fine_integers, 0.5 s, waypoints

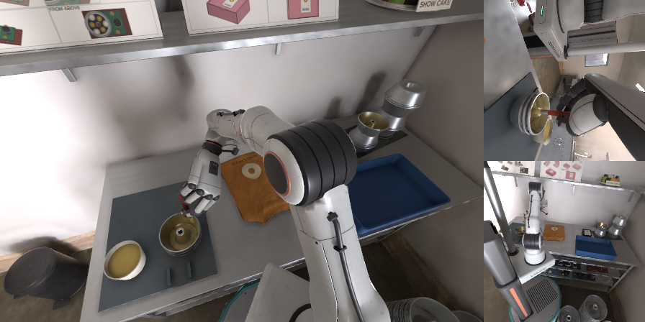R 200 480 1057, -59 45 -67, -68 -73 10, 7, tips 20 50 176, 34 79 177, 9 79 179, -15 61 79, -32 59 72. Base. Head 26 50. Camera 11 193 1645, 58 28 -77, 44 -90 0
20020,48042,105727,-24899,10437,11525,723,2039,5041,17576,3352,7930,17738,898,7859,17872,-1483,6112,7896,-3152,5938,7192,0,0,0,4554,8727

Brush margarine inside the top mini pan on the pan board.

12194,43583,105731,-24966,10444,11444,0,2341,7540,16677,3023,6509,17233,846,6843,17359,-1514,6153,7842,-3042,5862,7230,0,-4,1,4551,8726
